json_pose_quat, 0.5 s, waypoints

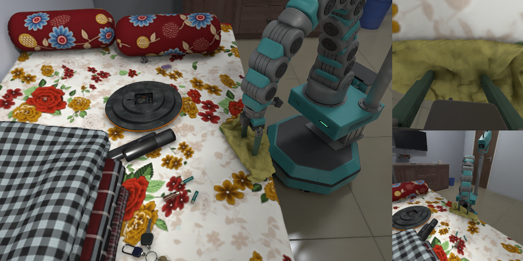R 537 112 13, 0 0 -100, -21 -98 0, 78. Camera 1035 641 771, -34 -62 -70, -87 49 -1
{"arm": {"position": [0.537, 0.112, 0.013], "rotation": [0.001, 0.994, -0.107, 0.002], "gripper": 0.078}}

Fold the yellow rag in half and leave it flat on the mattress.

{"arm": {"position": [0.518, 0.123, 0.009], "rotation": [0.001, 0.976, -0.218, -0.001]}}
